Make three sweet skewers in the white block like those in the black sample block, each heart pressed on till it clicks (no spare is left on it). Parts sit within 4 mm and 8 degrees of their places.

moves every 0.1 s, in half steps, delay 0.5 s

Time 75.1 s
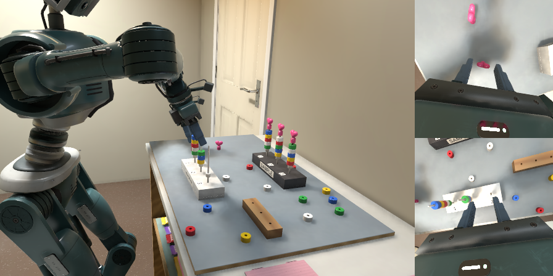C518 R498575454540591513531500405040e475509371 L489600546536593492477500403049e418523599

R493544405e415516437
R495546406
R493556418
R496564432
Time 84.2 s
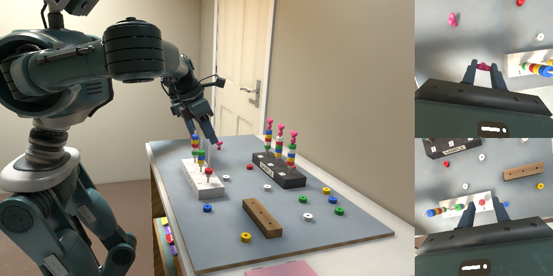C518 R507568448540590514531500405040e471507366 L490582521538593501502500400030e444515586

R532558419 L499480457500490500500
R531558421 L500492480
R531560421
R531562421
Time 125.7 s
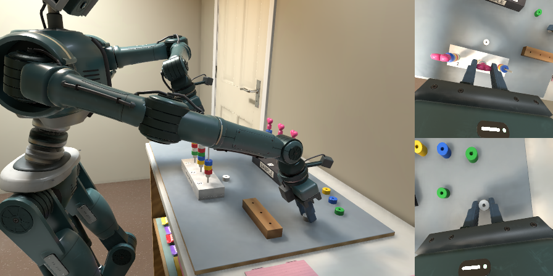C518 R571610423540591514531500405023e482538391 L500571474538592511531498405030e473510542

hold
L500500500
hold
hold
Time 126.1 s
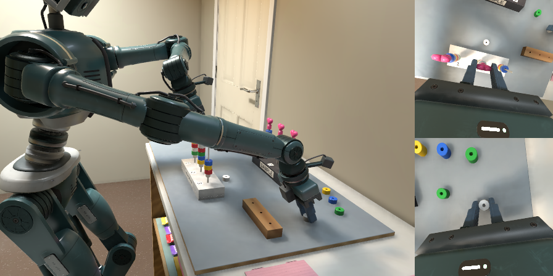C518 R572610423540591514531500405023e482538391 L500570474538592510531497405031e473510543

R500498500
R496482502
R488460506
R464442518
R436436530e485440437 L500498500
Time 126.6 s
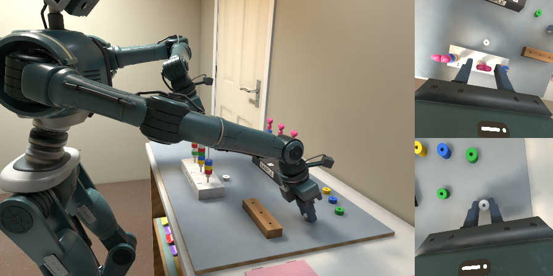C518 R572610423540591514531500405023e482538391 L500571474538592510531498405049e473510543

R420440538e480442440 L497482500500500503500
R413448540e480450453 L498464503504498505500
R412450542 L496448512
R412452542 L491444526500500503500
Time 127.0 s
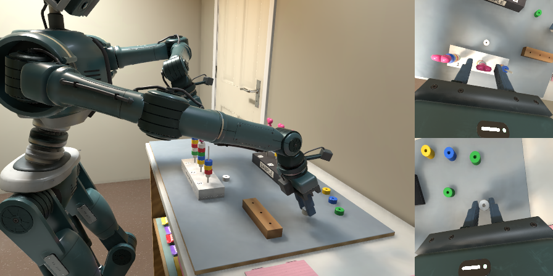C518 R568602425540591513531500405023e481532384 L500571474538592510531498405049e473510543

R411452543 L481456556
R412450545 L474476583
R413450543 L470490595
R412450542 L469496596500500503500
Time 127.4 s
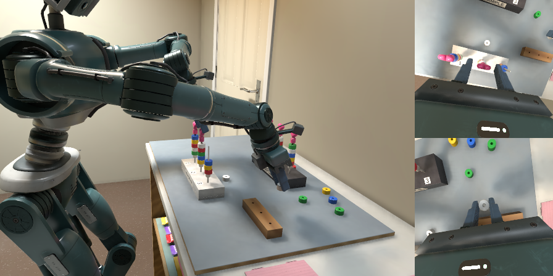C518 R549589433541590513531500405023e477520373 L499564475536592512531500405049e472506543

R412452542502500501500e496466502 L467500595
R411452543 L467500595500500503511e433506590
R411458543 L467500595e425506584
R417468541 L469500596
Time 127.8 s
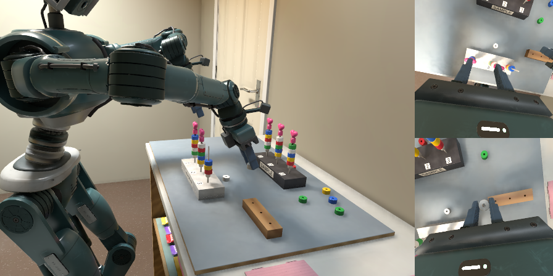C518 R529578442541590513531500405023e474514369 L494557491536593511531500405049e465503560

R441492529 L469500596499500502500
R468514516 L470498595
R487516508 L470500595500498503500
L470500595
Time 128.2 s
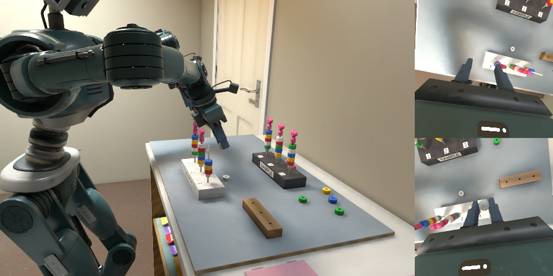C518 R509568451541590514531500405023e474507370 L486557513535593511531500405059e450505579

L467500595
L468500591
L476500569500500503500
L484500545
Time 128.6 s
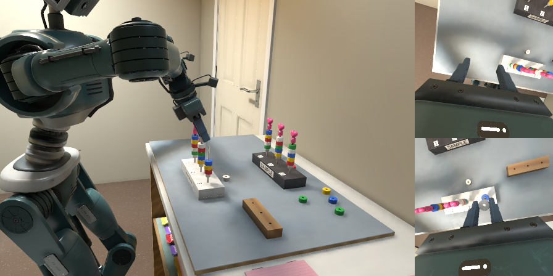C518 R501569455540590513531500405023e476506373 L479557534534594511531500405060e428511595

L493500522500500500500
hold
L500500500
hold
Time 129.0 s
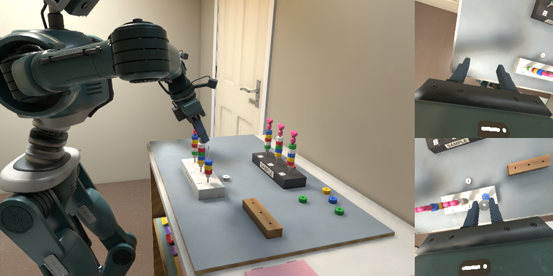C518 R501569455540591514531500405023e476507373 L472557553533594511531500405060e405518601

R503500500
R510502503
R518504506
R518506506
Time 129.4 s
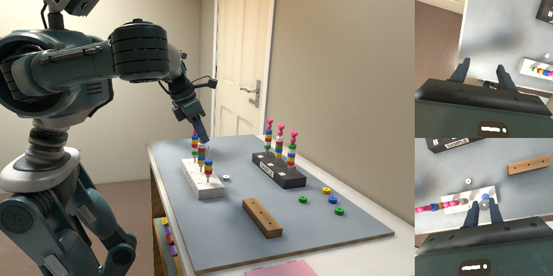C518 R501569455540591514531500405023e476507373 L471557555533594511531500405060e401519601

R515506503
R509508502
R503510500
R500516500
R500520500
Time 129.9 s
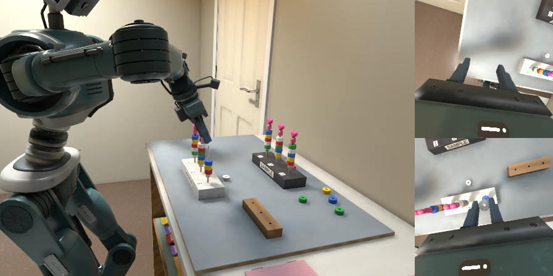C518 R503570456540591513531500405023e476507375 L471557555533594511531500405060e401519601

R499530502
R499538502e505512506
R499540502
R500532500
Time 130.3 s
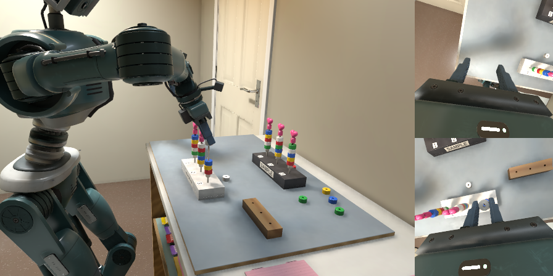C518 R505572456540591514531500405023e477509375 L471557555533594511531500405060e401519601

R500522500
R500514500500500500517
hold
hold
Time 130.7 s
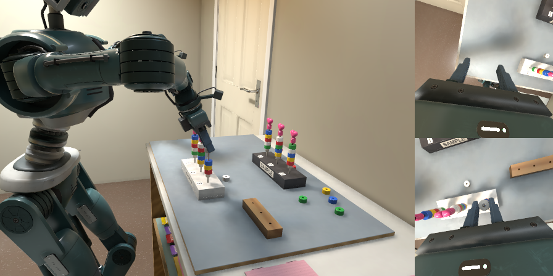C518 R505579456540591514531500405023e478512376 L471557555533594511531500405060e401519601

hold
hold
hold
R502482501
